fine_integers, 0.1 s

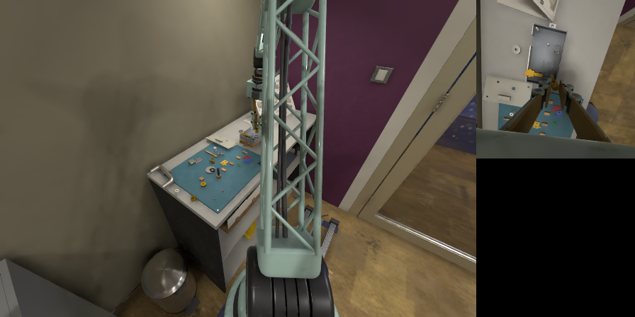R 478 -638 123, 0 1 -100, -100 -6 0, 20. Head -53 39. Camera 31 141 618, 46 -62 -63, -80 -60 0
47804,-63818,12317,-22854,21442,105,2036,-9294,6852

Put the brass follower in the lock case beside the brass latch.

49161,-65563,12108,-25801,17832,-21,1195,-9276,6834
